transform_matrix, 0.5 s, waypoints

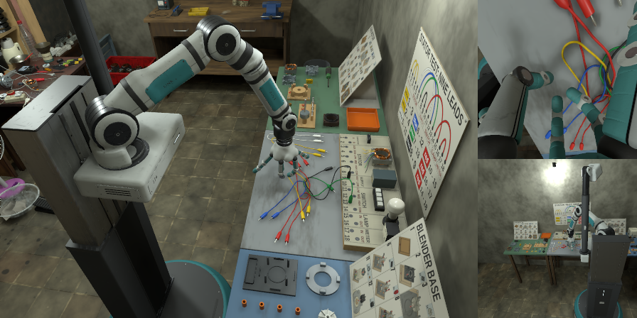R 481 350 54, 1 0 -100, 46 -89 1, 28, tips 0 -22 147, 113 -36 129, 13 18 146, -13 18 146, -108 -35 133. Base. Camera 571 -670 1017, -19 73 -66, 98 19 -7
matrix: 0.888 0.460 0.009 0.481 0.460 -0.888 -0.002 0.350 0.007 0.006 -1.000 0.054; gripper: 0.028; thumb: 0.000 -0.022 0.147; index: 0.113 -0.036 0.129; middle: 0.013 0.018 0.146; ring: -0.013 0.018 0.146; little: -0.108 -0.035 0.133
base: 0.000 0.000 0.000

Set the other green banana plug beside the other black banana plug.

matrix: 0.462 0.886 0.027 0.525 0.887 -0.462 -0.020 0.357 -0.005 0.033 -0.999 0.076; gripper: 0.029; little: -0.112 -0.036 0.129
